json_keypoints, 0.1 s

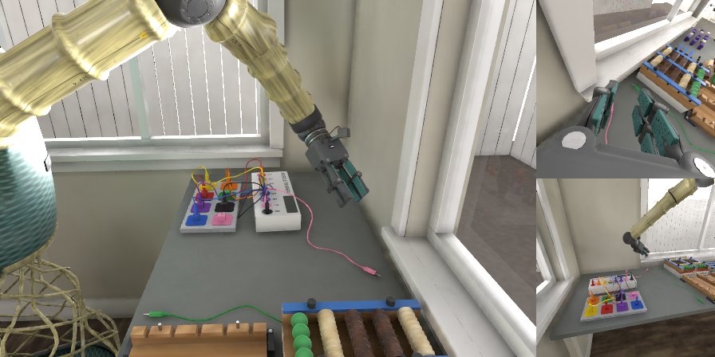R 850 -329 191, 13 -79 -60, -99 -16 0, 36. Camera 391 -962 574, 34 85 -41, 93 -38 -2
{"arm": {"points": [834.3, -234.0, 262.8, 877.2, -324.7, 191.3, 822.1, -333.7, 191.4]}}

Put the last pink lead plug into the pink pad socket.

{"arm": {"points": [825.3, -260.2, 212.3, 889.9, -348.8, 156.0, 838.0, -369.0, 155.9]}}
